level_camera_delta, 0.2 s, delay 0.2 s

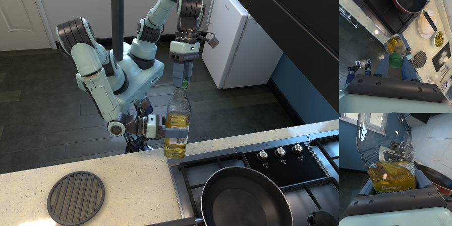R 100 649 483, 100 1 0, 0 -47 -88, 81. L 81 506 560, -1 88 -47, -65 -36 -67, 35. Camera 1702, 6 76 64, 100 -8 0

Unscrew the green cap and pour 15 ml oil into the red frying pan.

R500498499500505498497 L500499500502416545494
